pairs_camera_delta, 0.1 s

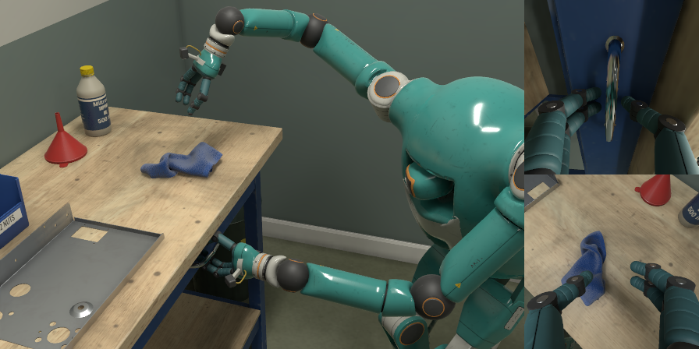R -192 -184 1509, -48 83 28, -42 -50 76, 50, tips 0 -34 146, 12 33 147, -12 33 147. L -138 179 1393, -88 -19 44, -6 -87 -49, 26, tips 0 22 145, 12 -22 146, -12 -21 147. Camera 1643, -3 -87 -50

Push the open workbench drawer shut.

R: position x=-1 y=+1 z=+1 rotation rx=+0.0 ry=+0.0 rz=-0.1 grip=-1 thumb thumb_x=+0 thumb_y=+0 thumb_z=+0 index index_x=+0 index_y=+0 index_z=+1 middle middle_x=+0 middle_y=+0 middle_z=+0 | L: position x=-5 y=-1 z=+0 grip=+1 thumb thumb_x=+0 thumb_y=+0 thumb_z=+0 index index_x=+0 index_y=+0 index_z=+1 middle middle_x=+0 middle_y=+0 middle_z=+0
